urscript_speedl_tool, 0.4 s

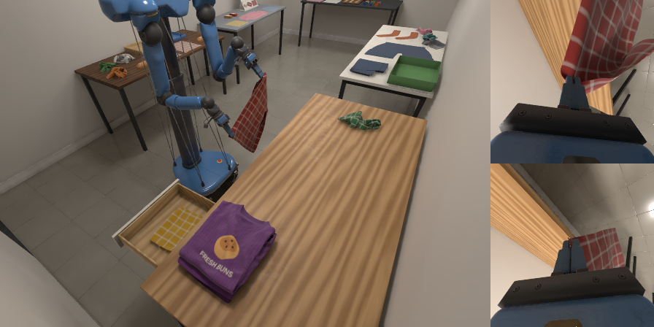R -111 873 1181, 54 80 -26, -34 50 80, 6. L 71 631 1427, 61 69 -40, -24 64 73, 2. Base. Camera 1798, -3 68 73, 100 4 0

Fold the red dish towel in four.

speedl(in_tool([-0.001, -0.090, -0.098, 0.08, 0.17, -0.37]), a=5) # right
rq_move(255) # right
speedl(in_tool([-0.025, 0.031, 0.009, -0.03, 0.02, 0.51]), a=5) # left
rq_move(254) # left
set_base([0.000, 0.000, 0.000])
